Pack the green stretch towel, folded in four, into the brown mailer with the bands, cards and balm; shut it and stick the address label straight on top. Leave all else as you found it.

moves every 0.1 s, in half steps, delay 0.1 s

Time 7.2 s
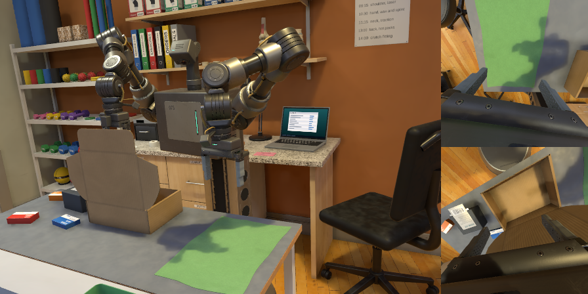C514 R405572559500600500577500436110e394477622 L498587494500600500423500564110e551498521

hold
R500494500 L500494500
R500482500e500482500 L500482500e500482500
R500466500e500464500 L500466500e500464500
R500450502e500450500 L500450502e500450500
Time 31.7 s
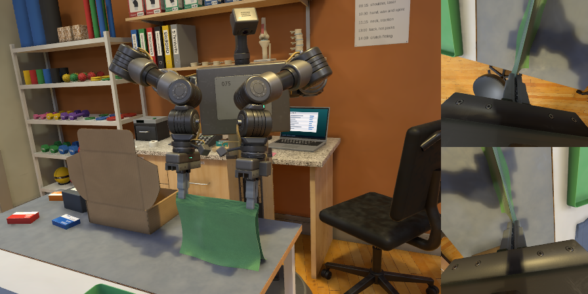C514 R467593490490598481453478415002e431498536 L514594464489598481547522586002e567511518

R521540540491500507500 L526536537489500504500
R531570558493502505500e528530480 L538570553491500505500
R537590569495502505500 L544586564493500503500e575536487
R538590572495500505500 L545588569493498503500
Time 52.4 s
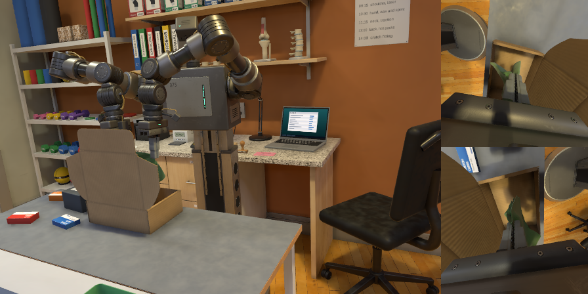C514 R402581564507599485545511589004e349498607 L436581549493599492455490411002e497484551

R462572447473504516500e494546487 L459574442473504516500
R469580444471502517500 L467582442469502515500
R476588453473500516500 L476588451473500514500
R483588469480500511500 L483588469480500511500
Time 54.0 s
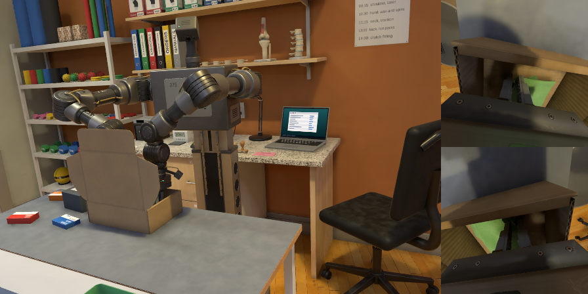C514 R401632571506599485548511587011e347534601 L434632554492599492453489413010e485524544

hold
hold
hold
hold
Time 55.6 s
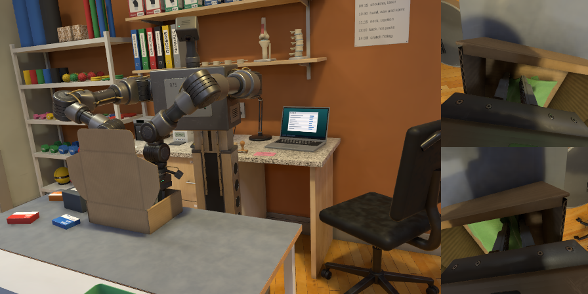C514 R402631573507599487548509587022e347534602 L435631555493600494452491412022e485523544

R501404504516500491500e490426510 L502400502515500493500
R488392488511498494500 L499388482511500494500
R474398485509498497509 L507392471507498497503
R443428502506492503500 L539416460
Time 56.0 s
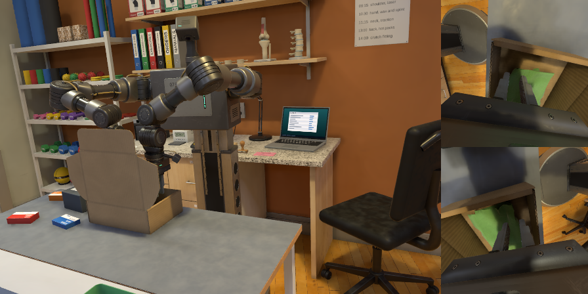C514 R402615575512599497548497588022e345522604 L436615557498600505452503412022e488511544

R411460523503488507518 L578440450502496502504
R387484543502484511500e441476573 L605458445501494504500e619460472
R375496552502482511510e439482581 L615464443501492506503e632464476
R371500555502482513500 L619466443499492506500
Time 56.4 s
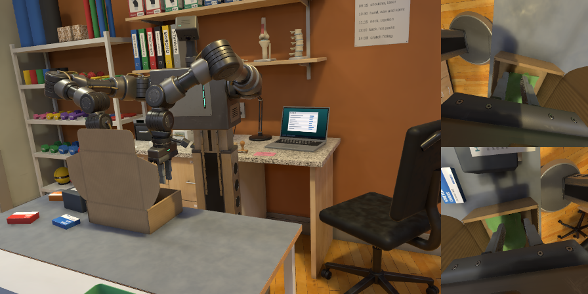C514 R387605578509600500541497591040e337514613 L448601548497600506455504411026e505501541

R368500556500482512509 L621466444499494506500
R371500555500482512500 L619466445499494504500
R371500555502482513509 L617466443501494504504
R369500553502480513500e462498589 L618466441501494504500
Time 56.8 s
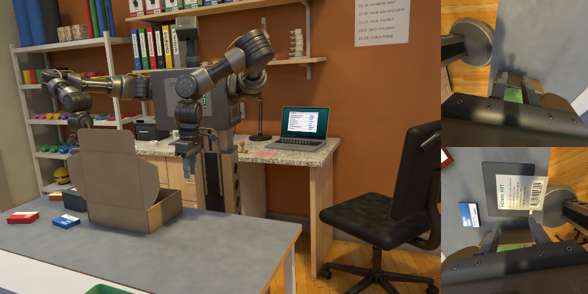C514 R362605588502600501530499595059e325513631 L472595538492600505459502409029e532496539

R371500553502480513509e469498588 L620466441501494504500e630506520
R374500545500482512500e474502581 L619466443499492504500
R380504534500484510500e481508564 L610468448499494504500
R392514502501488508500 L575480466499496504500e569510522
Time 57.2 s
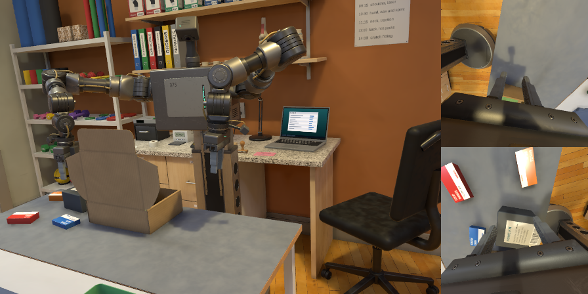C514 R337605598494600501518500598077e318513648 L495588527488599505463501407033e557496543

R408524466501492506500 L531490485500498502503e531510509
R425536428 L503500496e504508499
R437542404500498502503
R444546391
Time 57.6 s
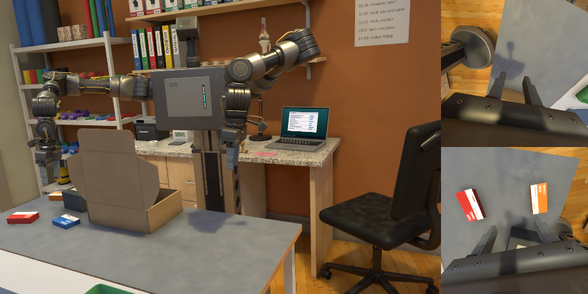C514 R319609594490600501512500599077e318515647 L504585523486599505464500407036e566497546

R448544390
R450542392 L502500500
R453540396
R468530426
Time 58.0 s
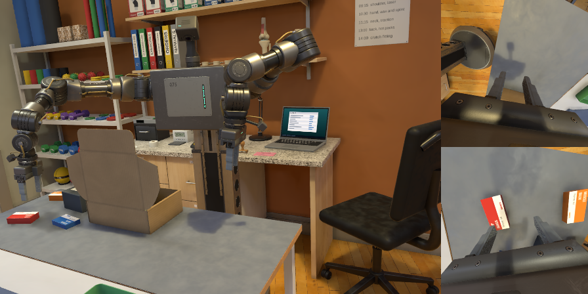C514 R308618574490600502511499599080e326522627 L504585522487599505464500407036e566497546

hold
R500504488
hold
hold
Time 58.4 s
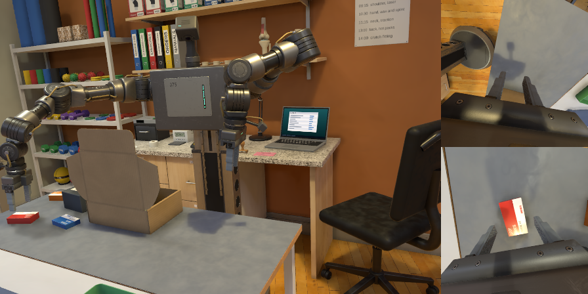C514 R303621564490599501511500599080e333528616 L504586522487599505464500407036e566497546

hold
hold
R500500498 L500500498
R500500498 L500500500
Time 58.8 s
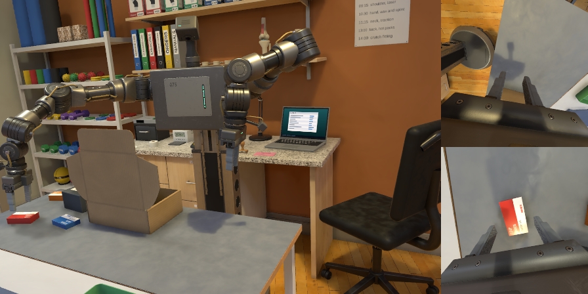C514 R304621564490599501511500599080e333528616 L504585522487599505464500407036e566497546

L500500500
hold
hold
R502500500
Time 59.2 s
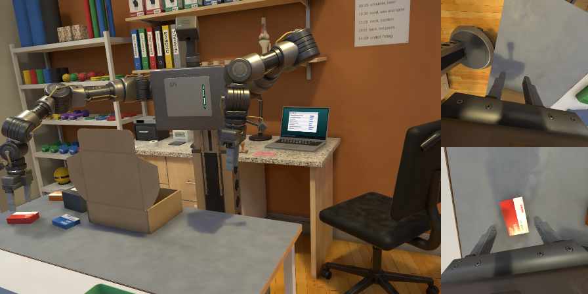C514 R304621564490599501511500599080e333528616 L504585522487599505464500407036e566497546

R502512502
R498542502
R496568501
R498570500
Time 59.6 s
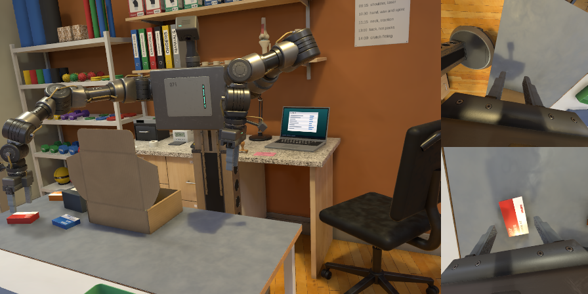C514 R304624564490599501511500599080e334530615 L504585522487599505464500407036e566497546

R500550500
R500526500
hold
R500498500
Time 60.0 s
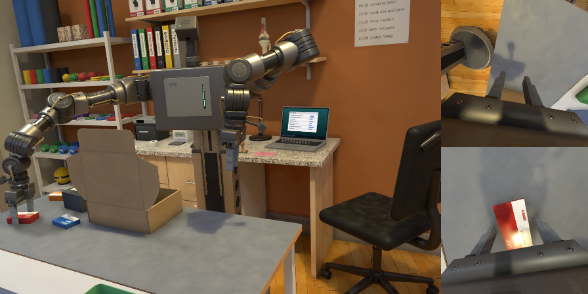C514 R303635564490599501511500599080e336538613 L504586522487599505464500407036e566497546

R500498500500500500471
hold
R500500500
hold
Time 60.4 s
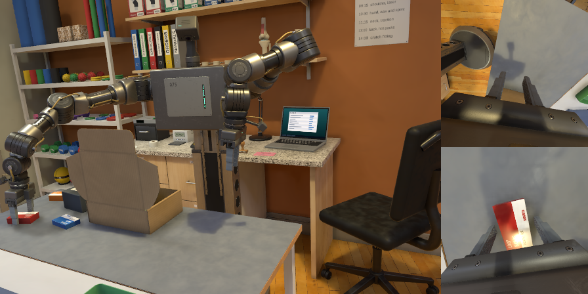C514 R303635564490599501511500599076e336538613 L504585522487599505464500407036e566497546

hold
hold
R500488500
R500460500
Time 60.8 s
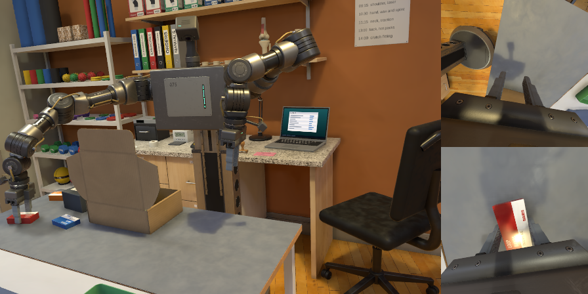C514 R304635564490599501511500599054e336538613 L504585522487599505464500407036e566497546

R500430500
R500412502
R502404502
R502400500
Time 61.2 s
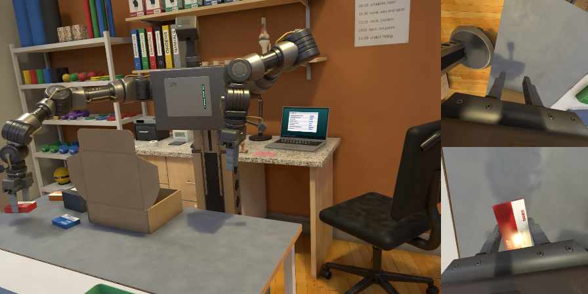C514 R303622564490599501511501599054e333530616 L504585522487599505464500407036e566497546

R500412500
R500448500
hold
hold
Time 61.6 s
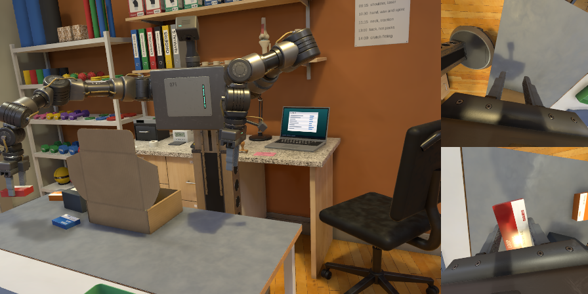C514 R304608564490599501511500599054e332520618 L504585522487599505464500407036e566497546

hold
hold
hold
R502498500
R502496502
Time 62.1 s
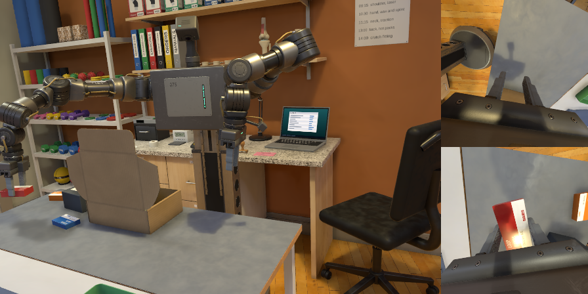C514 R303608564490599501511500599054e332520618 L504585522487599505464500407036e566497546

hold
hold
hold
R546500516500484500500
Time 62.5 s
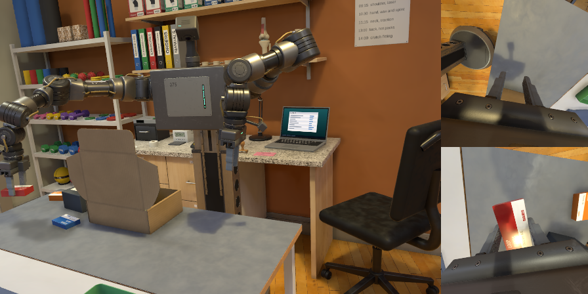C514 R304608564490599501511500599054e332520618 L504585522487599505464500407036e566497546

R592500532500466502500
R626496544500456500500
R632496547500454500500
R634496545500454498500
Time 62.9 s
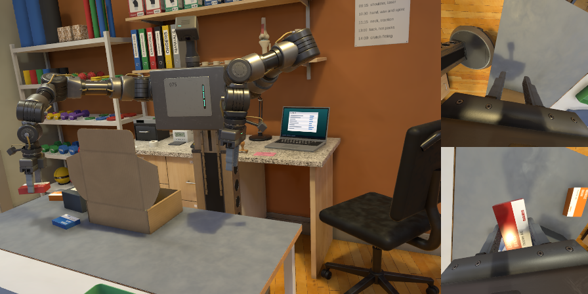C514 R320608570489599498490501600054e327517627 L504585522487599505464500407036e566497546

R635500544502452498500
R633498541502452498500
R632498537502454498500
R632498523500454498500
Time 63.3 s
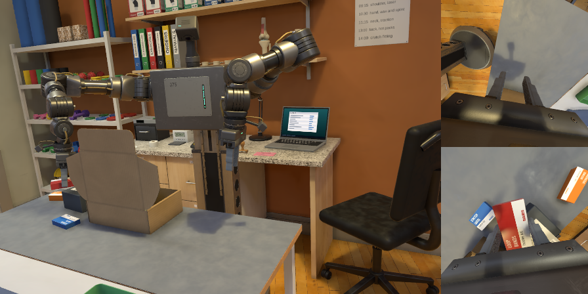C514 R346607579490599496460500592054e325515630 L504586522487599505464500407036e566497546

R631500506500452500500
R629500482500452500500e554490420
R628500465502452500500
R624498452502454498500
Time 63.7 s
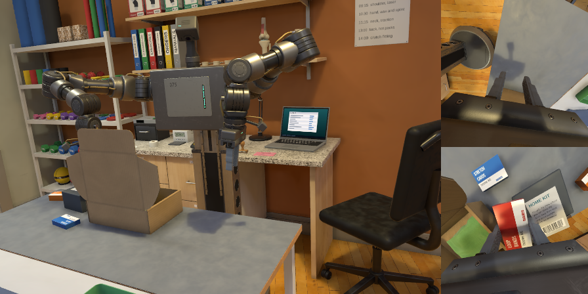C514 R370607579491599493433500575054e331514620 L504585522487599505464500407036e566497546

R625498448500454498500
R612508452500458498500
R594524459498464500500
R559552474498476500500e546536455
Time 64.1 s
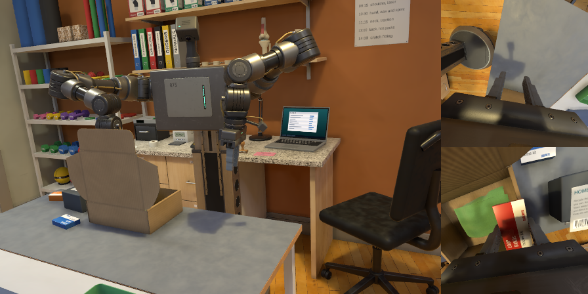C514 R393608570494599492414500552054e347514603 L504585522487599505464500407036e566498546

R528580489e529554471
R504594499
R496596501e501580492
R496572501e500568500
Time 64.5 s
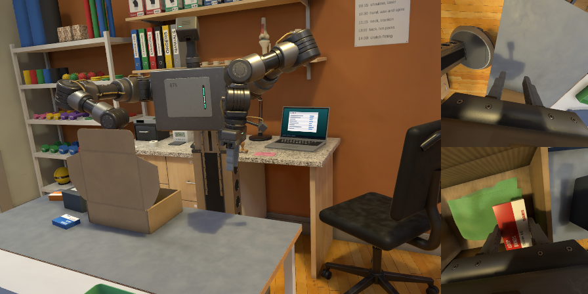C514 R399623567495599491411500545054e354524596 L504586522487599505464500407036e566498546

R500550502500500500510
R502522500
hold
hold
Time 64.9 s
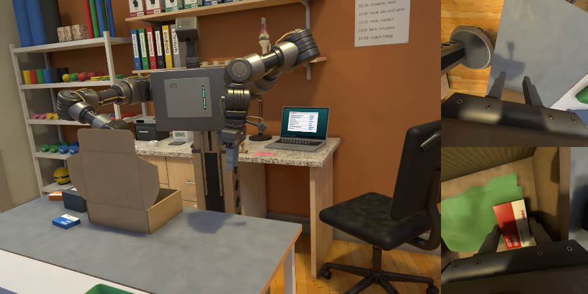C514 R399632567495599491411500545064e354534596 L504585522487599505464500407036e566498546

R498500502
hold
hold
hold
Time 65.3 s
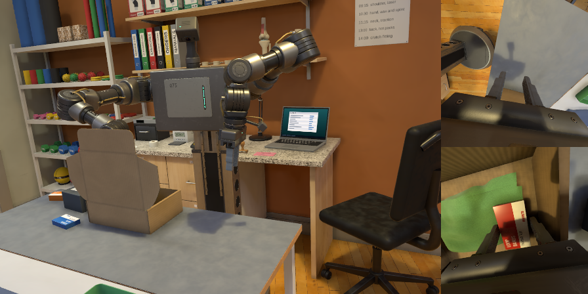C514 R399632567495599491411500545064e354534596 L504585522487599505464500407036e566498546

R502460500
R500420500
R500388498
R495386503500498500503e494406513
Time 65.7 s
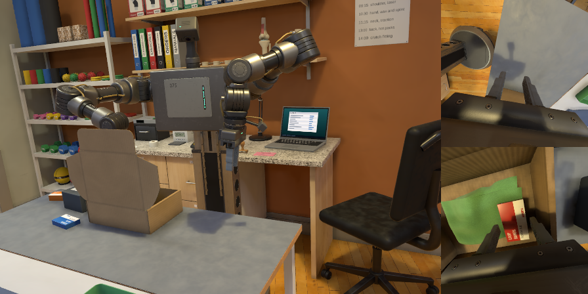C514 R399623567495599491411500545064e353529596 L504586522487599505464500407036e566498546

R478404508498484500500e479410529
R455432515496466499506e451440550
R429464524492446499500e420474577
R407482531490432496503e401496603
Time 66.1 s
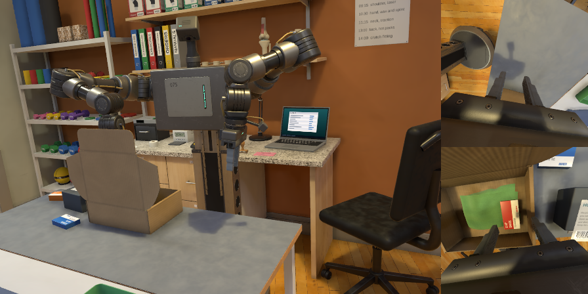C514 R394606569497599488405501532070e349513602 L505586522486599505464500407036e566498546

R399498535489426496500e398510618
R399498535488424498503
R401496534486424498500
R401496536488424498503
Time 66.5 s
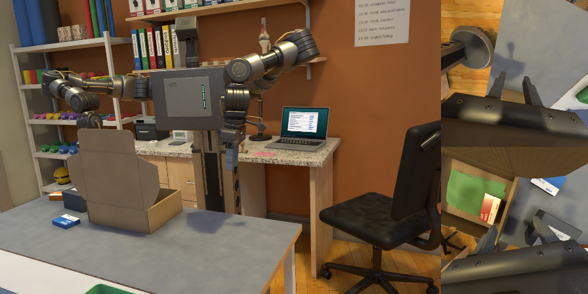C514 R374605575507598481402504483076e330514623 L504585522487599505464500407036e566498546

R401498536488424498500
R403498534488424498503
R413498520488432498500e477504573
R425498497490440498500
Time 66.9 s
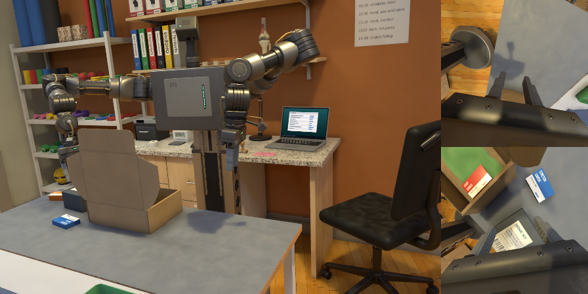C514 R355604582519596480422502438082e318517646 L504585522487599505464500407036e566498546

R453500455492458499500
R479502419496474499500
R499506388
R507510377
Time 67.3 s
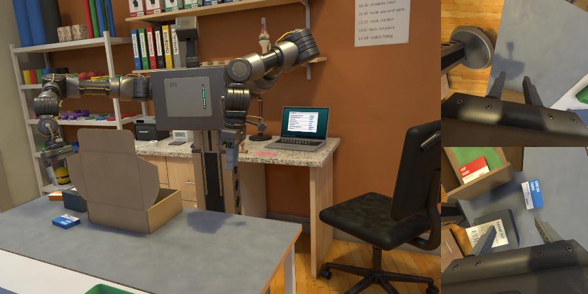C514 R347604572525595482441500420082e318517645 L504585522487599505464500407036e566498546

R511528390
R508548416
R504580452
R499598480
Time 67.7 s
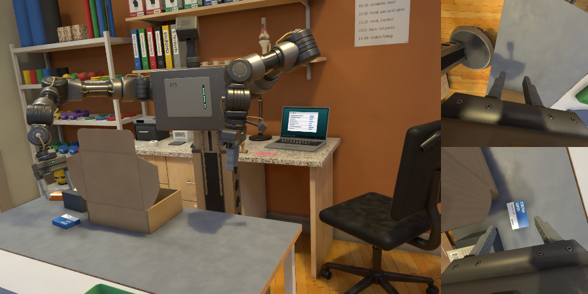C514 R349611553525595482441501419082e327520625 L504586522487599505464500407036e566498546

R498574498
R500534502
hold
hold
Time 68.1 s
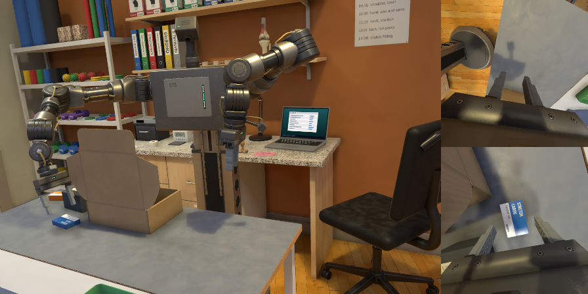C514 R349623551525595482441500419082e330529621 L504585522487599505464500407036e566498546

hold
R507530497
R511558496
R513568496
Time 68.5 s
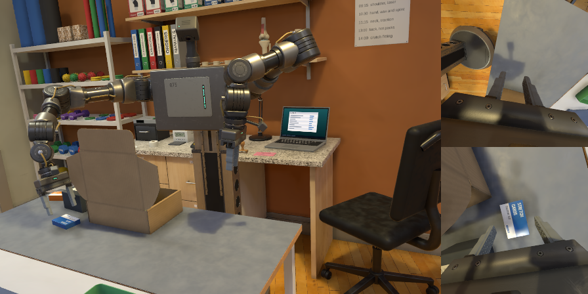C514 R350626551525595482441500419082e330529620 L504585522487599505464500407036e566498546

R507550495
R504528499
hold
hold
